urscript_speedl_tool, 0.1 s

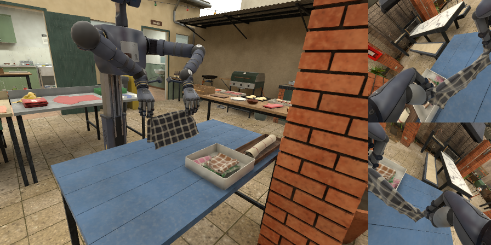R -159 270 880, 3 100 -7, 44 -7 -89, 0, tips 15 47 123, 22 52 126, 5 46 124, -13 47 121, -28 49 109. L 33 271 954, 1 100 -6, -28 6 96, 0, tips 16 -42 125, 23 -54 127, 5 -49 124, -13 -47 122, -28 -49 109. Base. Camera 529, 1 32 95, 100 -4 0

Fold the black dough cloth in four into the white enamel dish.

speedl(in_tool([-0.004, -0.020, 0.005, 0.00, 0.00, 0.00]), a=5) # right
rq_move(254) # right
set_thumb([0.000, 0.000, 0.000]) # right
set_index([0.000, 0.000, 0.000]) # right
set_middle([0.000, 0.000, 0.000]) # right
set_ring([0.000, 0.000, 0.000]) # right
set_little([0.000, 0.000, 0.000]) # right
speedl(in_tool([0.006, 0.019, 0.005, 0.00, -0.04, 0.04]), a=5) # left
rq_move(254) # left
set_thumb([0.000, 0.000, 0.000]) # left
set_index([0.000, 0.000, 0.000]) # left
set_middle([0.000, 0.000, 0.000]) # left
set_ring([0.000, 0.000, 0.000]) # left
set_little([0.000, 0.000, 0.000]) # left
set_base([0.000, 0.000, 0.00])
